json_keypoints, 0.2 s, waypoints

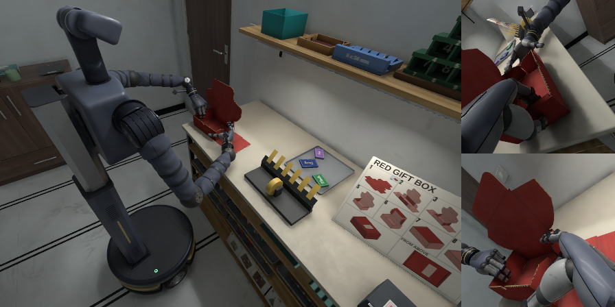R 542 -60 65, 4 99 -10, 100 -4 6, 96, tips 17 -25 118, 22 114 121, 19 127 119, -11 46 106, -19 34 61. L 561 141 45, 0 -15 -99, 6 99 -15, 11, tips 15 -35 123, 23 -62 125, 6 -61 125, -10 -43 57, -22 -41 52. Base. Camera -146 -823 807, 53 52 -67, 71 -70 2
{"right": {"points": [537.1, -179.0, 77.7, 484.4, -57.7, 61.5, 600.1, -61.9, 69.0], "thumb": [16.8, -24.7, 118.0], "index": [21.8, 113.9, 120.7], "middle": [19.0, 127.3, 119.2], "ring": [-11.1, 45.6, 105.5], "little": [-18.7, 33.9, 60.6]}, "left": {"points": [560.6, 158.5, 163.7, 561.8, 156.0, 42.7, 560.0, 125.0, 47.4], "thumb": [15.5, -35.1, 123.3], "index": [23.4, -62.1, 124.7], "middle": [6.2, -61.1, 124.8], "ring": [-10.3, -43.1, 57.0], "little": [-22.0, -41.1, 52.4]}, "base": [0.0, 0.0, 0.000]}

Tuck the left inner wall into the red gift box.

{"right": {"points": [538.0, -178.4, 74.5, 485.0, -57.1, 59.4, 600.8, -61.2, 65.2], "thumb": [16.5, -24.2, 118.2], "index": [21.8, 114.4, 120.4], "middle": [15.0, 126.3, 119.8], "ring": [-11.2, 45.5, 105.1], "little": [-19.1, 34.2, 60.8]}, "left": {"points": [560.7, 159.4, 158.1, 560.7, 157.1, 37.1, 559.0, 125.6, 41.9], "thumb": [15.5, -34.9, 124.3], "index": [23.7, -63.2, 125.2], "middle": [6.1, -61.5, 124.6], "ring": [-10.3, -41.1, 60.0], "little": [-21.0, -40.0, 53.6]}}
